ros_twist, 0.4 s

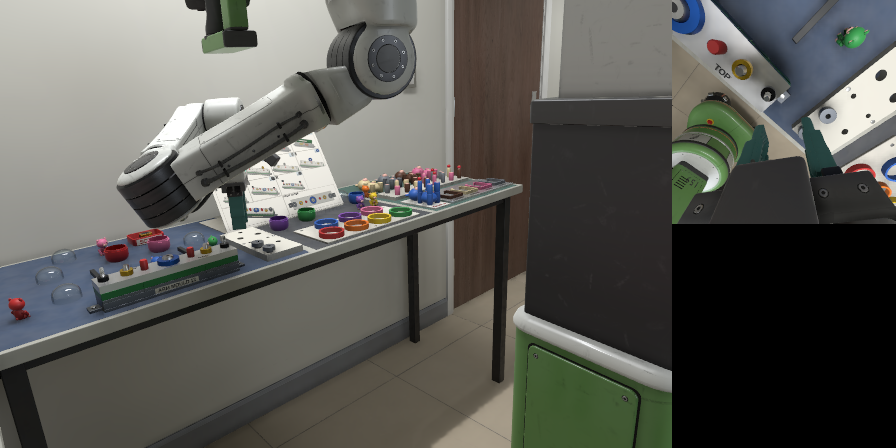R 675 117 905, 0 0 -100, 90 -44 0, 43. Base. Camera -297 473 1171, 82 -51 -27, -54 -84 -7

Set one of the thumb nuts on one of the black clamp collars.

twist: {linear: {x: 0.009, y: -0.132, z: -0.060}, angular: {x: 0.01, y: 0.00, z: 1.19}}
gripper: {position: 0.043}
cmd_vel: {linear: {x: 0.000, y: 0.000}, angular: {z: 0.000}}
